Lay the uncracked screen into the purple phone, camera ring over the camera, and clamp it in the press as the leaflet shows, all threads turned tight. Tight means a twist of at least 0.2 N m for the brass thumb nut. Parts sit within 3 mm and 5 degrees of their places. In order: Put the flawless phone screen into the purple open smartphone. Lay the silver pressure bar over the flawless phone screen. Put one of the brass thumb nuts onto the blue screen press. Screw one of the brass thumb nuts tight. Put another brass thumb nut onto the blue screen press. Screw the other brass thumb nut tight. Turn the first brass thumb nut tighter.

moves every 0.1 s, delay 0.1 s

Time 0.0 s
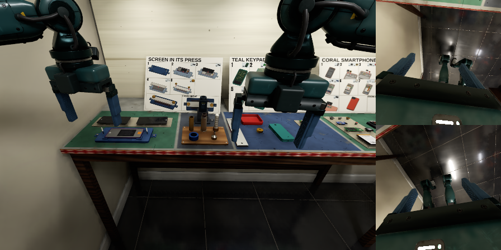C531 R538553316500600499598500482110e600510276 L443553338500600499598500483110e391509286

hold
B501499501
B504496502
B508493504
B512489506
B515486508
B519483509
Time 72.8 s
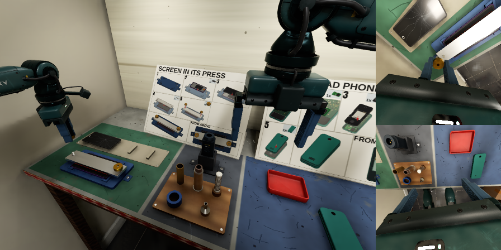C531 R538553316500600499598500482110e600510276 L401588362499600500546500411025e384530289

L504511494500476499500
hold
L500500500500499500500
hold
hold
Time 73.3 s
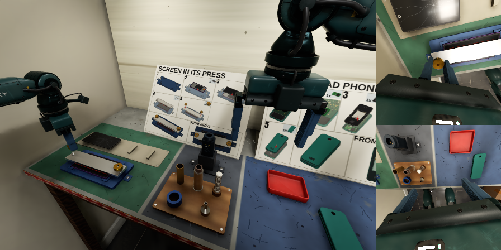C531 R538553316500600499598500482110e600510276 L402592360500600500569500428025e383531288

L499501499
L497502498
L497503498
L497504498
L498504498
L499505499
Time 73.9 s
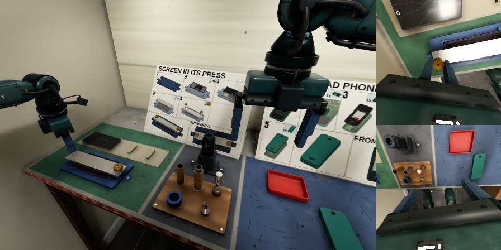C531 R538553316500600499598500482110e600510276 L401594359500600500569500428025e382532287

L500505500
L500505500
L500505500
L500505500
L500505500
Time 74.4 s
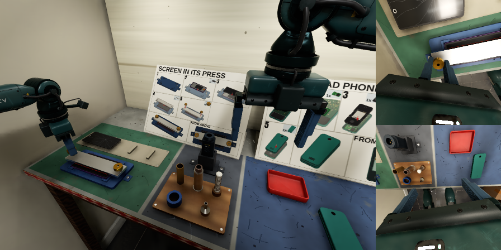C531 R538553316500600499598500482110e600510276 L401596359500600500569500428025e382533288

L500505500
hold
L499502500
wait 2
L499501500500524501500e501497501
L499501500500549501500
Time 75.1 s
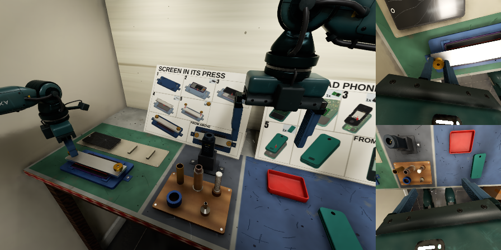C531 R538553316500600499598500482110e600510276 L401597359500600500566500425025e382533288

L499500500500558501500
L499500500500558501500
L499500500500558501500
L499500500500558501500e500499499
L499500500501558501500
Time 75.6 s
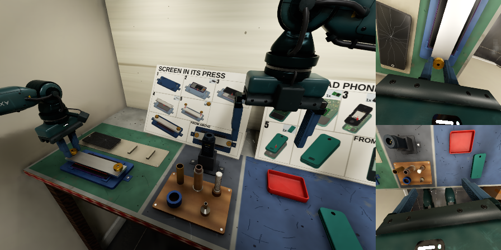C531 R538553316500600499598500482110e600510276 L401597359500600499463500407025e382534288

L499500501500558501500
L499500501500559501500
L500501501501559500500
L500500501500558501500e500499499
L500500501500558501500
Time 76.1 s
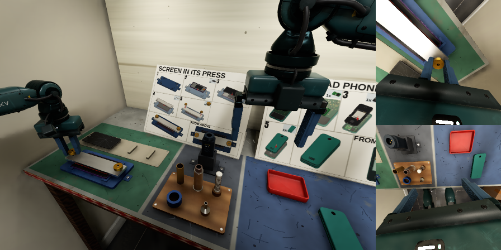C531 R538552316500600499598500482110e600510276 L401597359500600500400500492025e381535288

L500500501500559500500
L500501501501559500500
L500501501501558500500e500499500
L500501501500558501500
L500501501500558501500
